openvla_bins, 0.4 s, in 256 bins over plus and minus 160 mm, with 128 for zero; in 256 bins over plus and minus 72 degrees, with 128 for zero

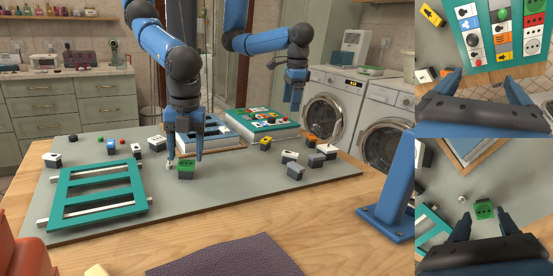R -54 42 660, -2 91 41, 100 4 -5, 58. L 291 -122 917, -2 91 42, 3 -42 91, 94. Base. Camera 386, 2 -91 -41

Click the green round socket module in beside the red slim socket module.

128 142 135 128 127 128 83 128 128 128 128 128 128 255 128 128 128
